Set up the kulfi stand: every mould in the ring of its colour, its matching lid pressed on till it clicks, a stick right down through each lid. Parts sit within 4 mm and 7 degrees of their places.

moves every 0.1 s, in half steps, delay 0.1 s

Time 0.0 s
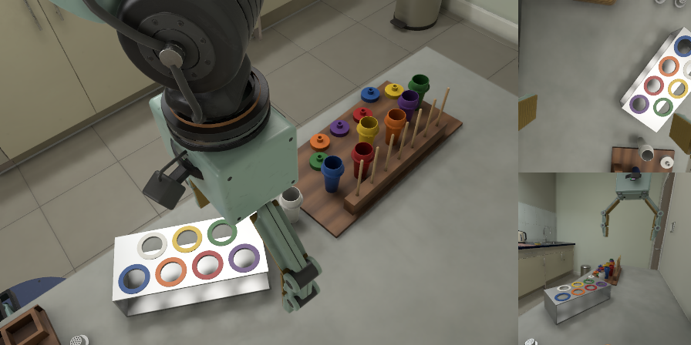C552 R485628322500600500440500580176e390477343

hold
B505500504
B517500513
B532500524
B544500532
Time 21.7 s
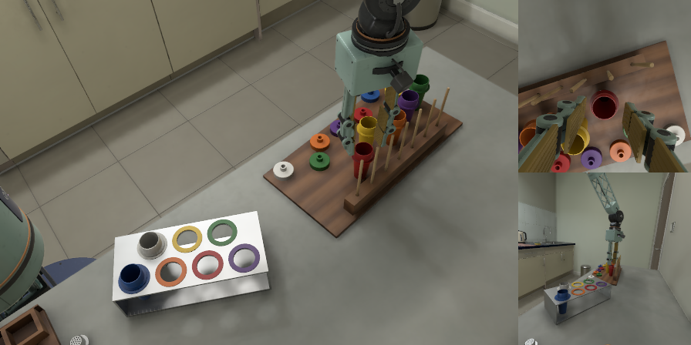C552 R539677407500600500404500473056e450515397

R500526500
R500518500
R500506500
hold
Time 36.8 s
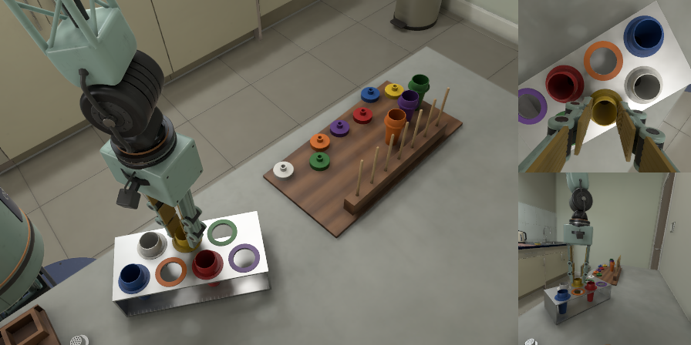C552 R449679361500600500413500550037e418481366

hold
hold
R500500500
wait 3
R500500500500500500512
hold
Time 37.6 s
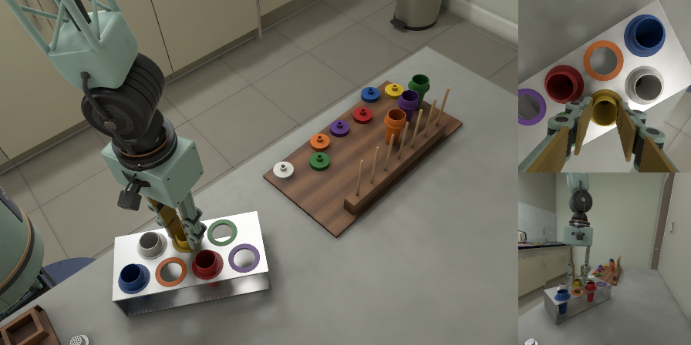C552 R449679361500600500413500550037e418481366

hold
hold
R500492500
R500472500
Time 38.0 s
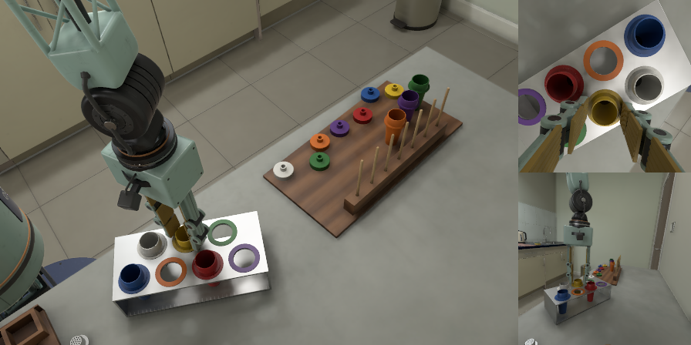C552 R449679361500600500413500550049e418481366

R511460508
R537464525
R564482545
R584492557
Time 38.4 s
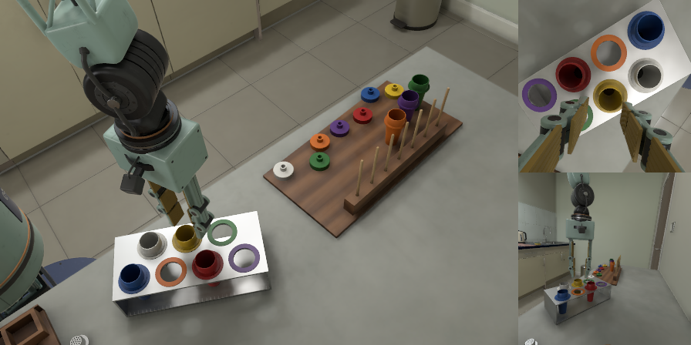C552 R456672365500600500413500550049e414477371

R592498564500500500506
R595502564
R595502564
R593500565
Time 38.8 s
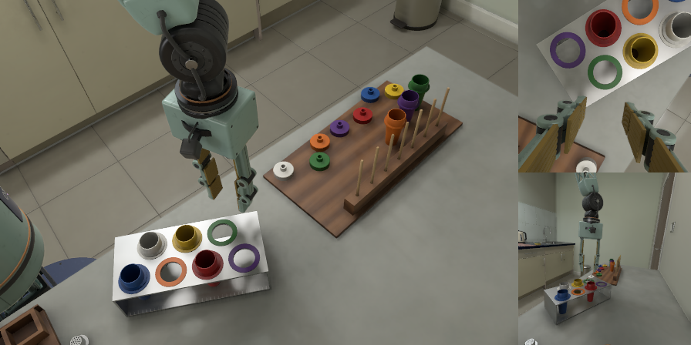C552 R476672379499600499413499550055e421483381

R594500567
R596502566
R595502564
R595502564
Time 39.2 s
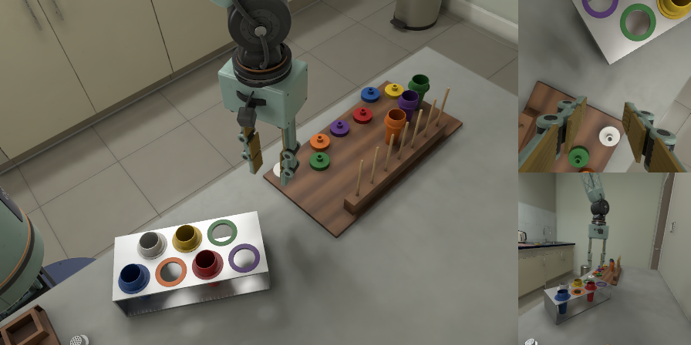C552 R496672393498600499413499550055e430490389

R595500564
R595502564
R595502564
R595502564
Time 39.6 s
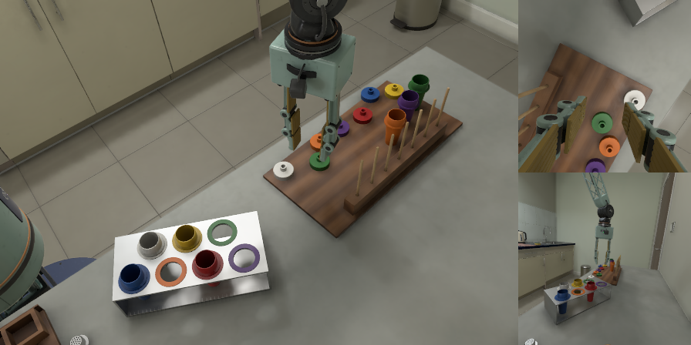C552 R516671407498600499413499550055e438500397

R595502564
R596502566
R595502564
R595502564
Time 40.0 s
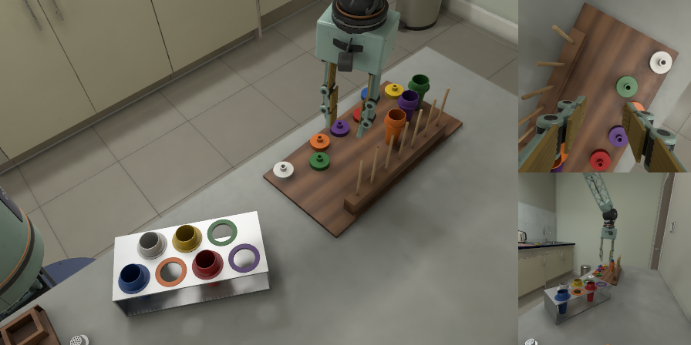C552 R536671420498600499413499550055e447513405

R595502564
R596504563
R596504563
R594504563
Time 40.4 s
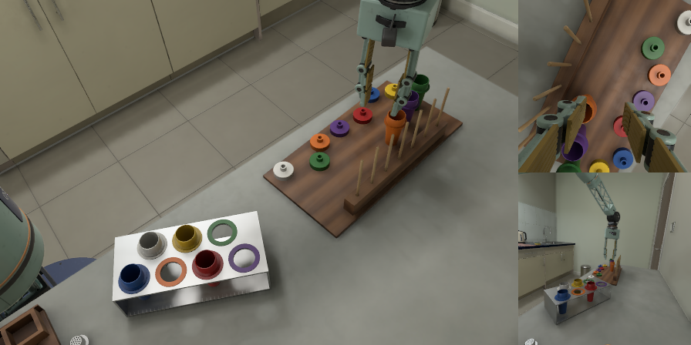C552 R556671434498600499413499550055e456530413

R586504558
R565504544
R542504527
R520502512
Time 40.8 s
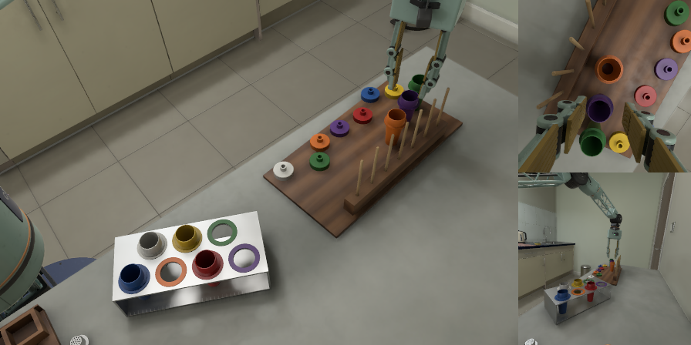C552 R569671444498600499413499550055e463546418

R508502502
hold
hold
hold
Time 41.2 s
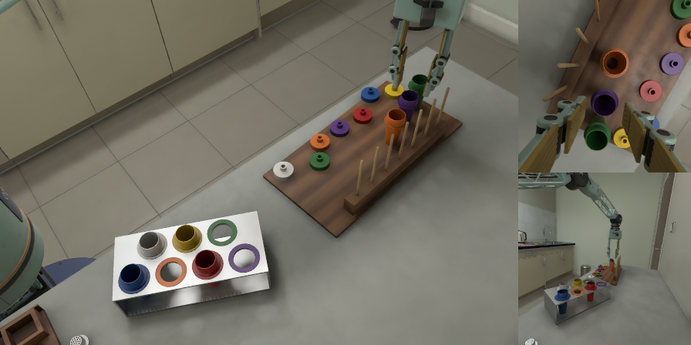C552 R571672444500600500413500550055e463546418

R500514500
R500530500
R500540500
R500534500
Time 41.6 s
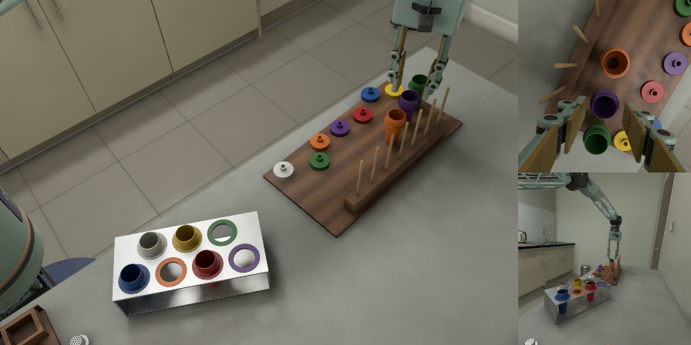C552 R570677444500600500413500550055e464548418

R500524500
R500516500
hold
hold
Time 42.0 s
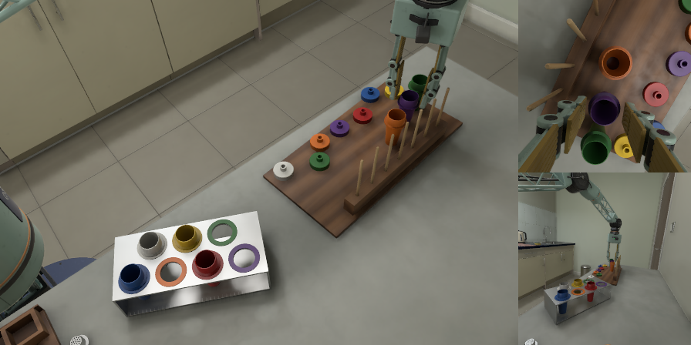C552 R570681444500600500413500550055e465550418

hold
R500500500500500500479
hold
hold
hold
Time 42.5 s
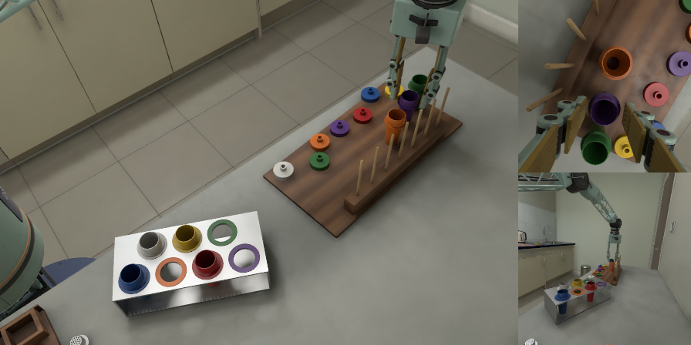C552 R570681444500600500413500550050e465550418

hold
hold
hold
hold
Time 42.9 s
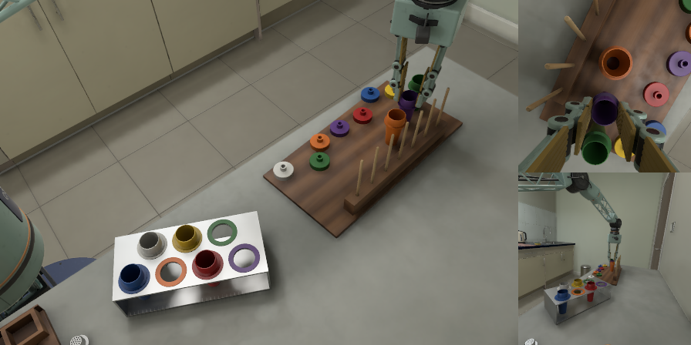C552 R570681444500600500413500550037e465550418

R500478500
R500452500
R498418496
R493404492
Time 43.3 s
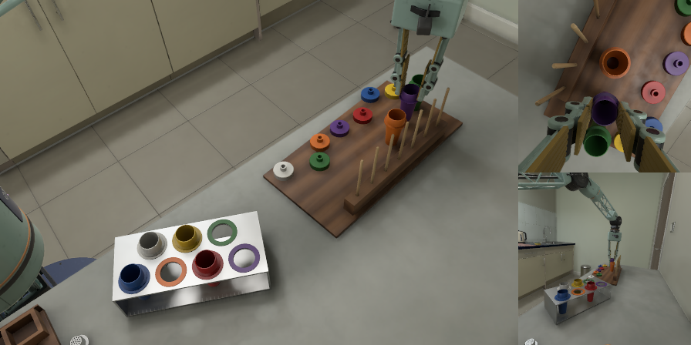C552 R570671444501600500413501550037e463544418

R476402477
R459414459
R439446440
R428476428
